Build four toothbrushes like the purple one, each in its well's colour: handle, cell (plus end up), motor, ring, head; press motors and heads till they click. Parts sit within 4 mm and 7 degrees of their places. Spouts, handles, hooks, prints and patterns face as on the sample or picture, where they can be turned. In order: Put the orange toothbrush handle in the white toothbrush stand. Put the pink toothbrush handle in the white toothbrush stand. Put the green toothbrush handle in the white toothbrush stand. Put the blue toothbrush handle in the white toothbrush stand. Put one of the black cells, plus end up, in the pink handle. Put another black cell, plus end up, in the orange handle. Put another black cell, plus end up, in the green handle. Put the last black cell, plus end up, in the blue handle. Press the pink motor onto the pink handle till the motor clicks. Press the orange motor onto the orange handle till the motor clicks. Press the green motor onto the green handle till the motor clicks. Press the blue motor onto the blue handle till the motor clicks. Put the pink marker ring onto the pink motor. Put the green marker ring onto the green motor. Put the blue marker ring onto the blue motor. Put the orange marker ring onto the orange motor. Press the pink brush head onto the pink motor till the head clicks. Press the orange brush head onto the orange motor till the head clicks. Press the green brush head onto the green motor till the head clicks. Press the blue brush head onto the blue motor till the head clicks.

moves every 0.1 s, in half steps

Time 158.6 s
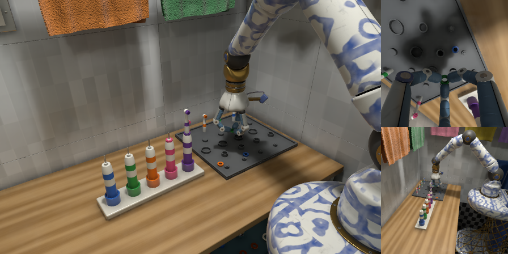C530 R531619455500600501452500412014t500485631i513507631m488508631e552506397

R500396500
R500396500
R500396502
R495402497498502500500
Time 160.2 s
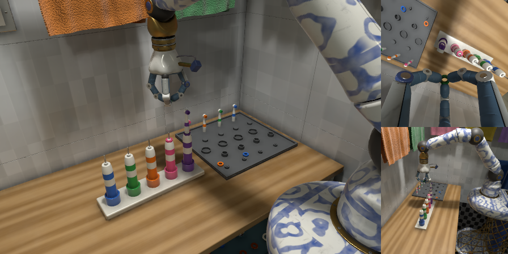C530 R480585431501600500412501452014t500485631i514507631m488508631e537501376

R410510457501536502500
R411510451502534500500e446536478
R413510444502532500500
R426512434500528502500i482492486m515489487
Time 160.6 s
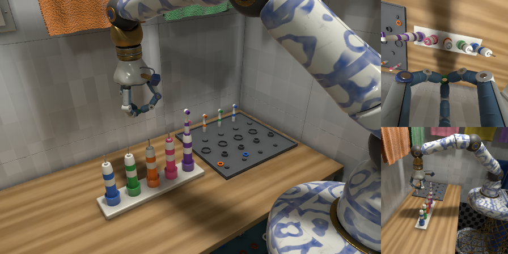C530 R463587421501600500404501473014t500485631i514507631m488508631e526509372

R446516427500524502500
R474524423500520502500
R499532430500516502500
R513534448500510502500
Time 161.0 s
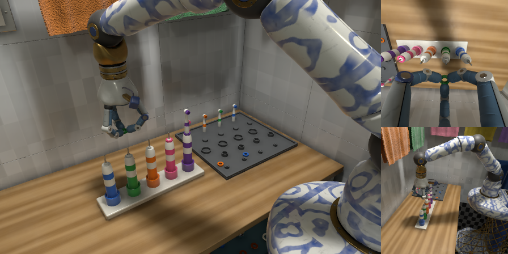C530 R457593404500600500401500490014t500485631i513507631m487508631e523508364

R511532472500506500500
R507524489
R503512497
hold
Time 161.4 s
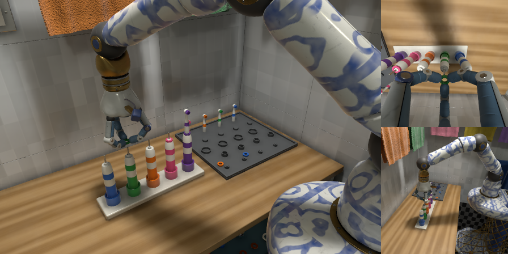C530 R458597401500600500400500492014t500485631i513507631m487508631e523507362

hold
hold
R500508502
R501518502
R501524502
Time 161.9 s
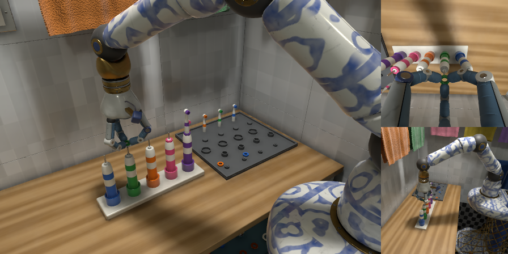C530 R458599401500600500400500492014t500485631i513507631m487508631e523507363

R502524500
R500524500
R500522500
R500518500
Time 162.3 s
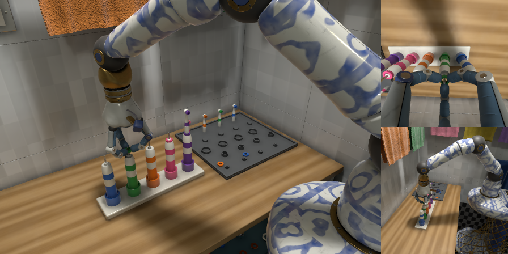C530 R458605402500600500400500491014t500485631i513507631m487508631e521509363

R500514500
R502512500
R502510500
hold
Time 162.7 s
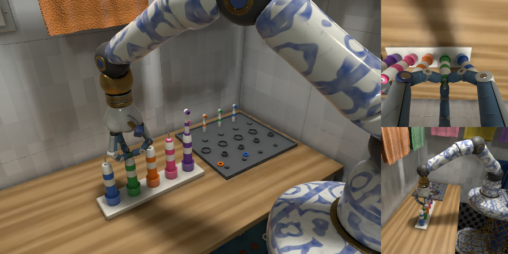C530 R458607402500600500400500491014t500485631i513507631m487508631e521510364

hold
R500500500
hold
Rt500509494i486494491m512491491
Rt500503498i495498497m504497497
Rt500499500i501500500m499500500
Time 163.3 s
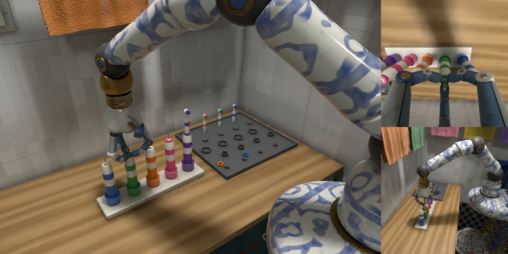C530 R458608402500600500400500491015t500485631i514508632m487508632e521510364

Rt500498500i501501500m499501500
Rt500498500i502501500m498501500
Rt500497500i502501500m498501500
Rt500497500i502502500m498501500
Ri502501500m498501500
R500496500t500498500i502501500m497502500
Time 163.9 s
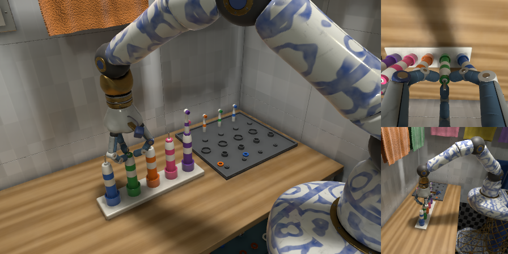C530 R458608402500600500400500491022t500481632i516509632m484509632e521510364

R500484500t500496501i503502501m496502501
R500466500t500497501
R500444500
R505426497e518476486
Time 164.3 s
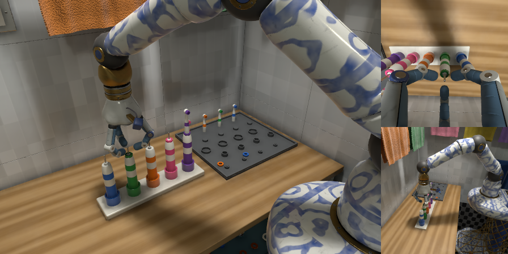C530 R458601402500600500400500491028t500478632i519511632m481511632e523508363

R519424490500496500500
R534430488500492500500
R560446500500488500500
R578464517498484500500
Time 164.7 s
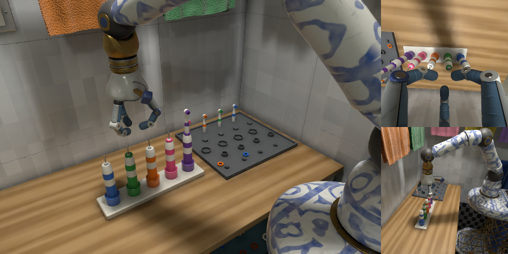C530 R466586400499600500401499486029t500478632i519511632m480511632e532498360

R590480535499478498500
R594492546499474498500
R592498552500472498500
R591500555500470498500
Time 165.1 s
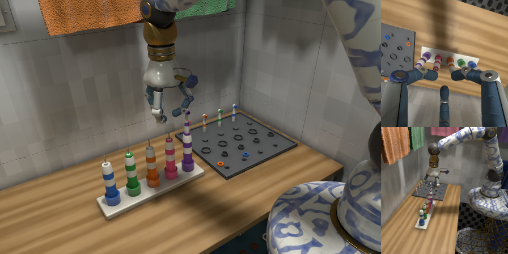C530 R486583410500600500405500468029t500478632i519511632m480511632e544491362

R589502557498468500500
R587502558498466500500
R586502560500466498500
R586500560500466498500e525494514
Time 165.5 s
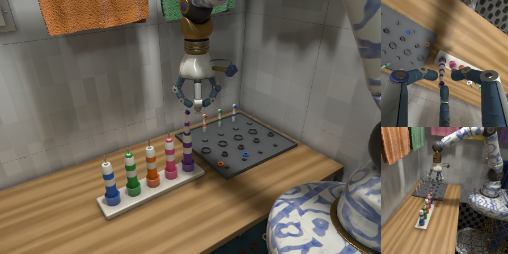C530 R505584423500600500416499445029t500478632i519511632m480511632e553488366

R586500560500466500500e523496516
R586502560500468500500
R587504558500472498500
R587508558500474498500
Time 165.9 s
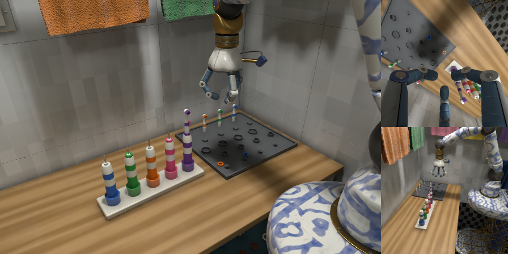C530 R524584436500600499432499427029t500478632i519511632m480511632e558488371

R584522554500476500500
R577538548502480500500
R557560535502488499500
R536578521500494498500
